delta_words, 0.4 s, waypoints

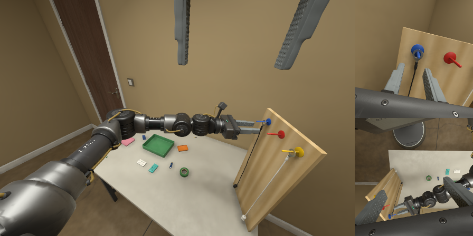R 66 13 168, 0 100 0, -96 0 28, 110. L 303 284 382, 100 0 -9, -9 0 -100, 37. Base. Head 16 32. Camera 1554, 0 53 85, 100 0 0

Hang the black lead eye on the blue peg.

R left 1 tipaway 0 L left 61 away 26 open 40 B500500500
